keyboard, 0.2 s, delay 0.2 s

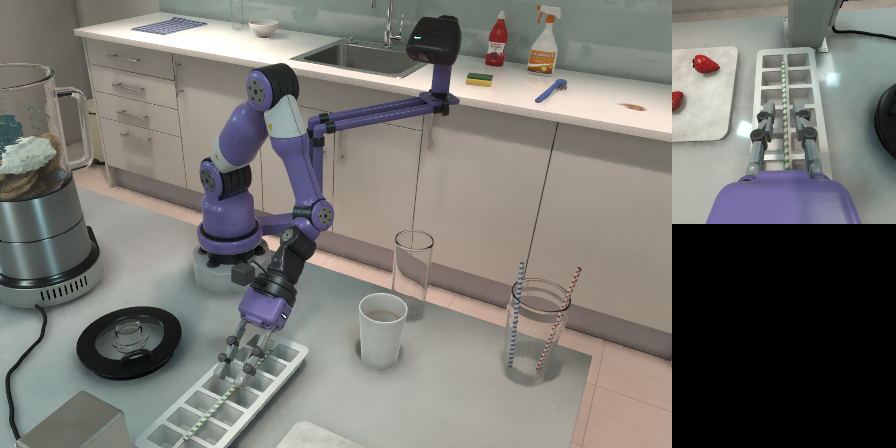R -129 582 606, -40 57 -72, -88 0 48, 22. Camera 649, 1 49 87, 100 -2 0

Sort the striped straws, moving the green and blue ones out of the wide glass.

> f6
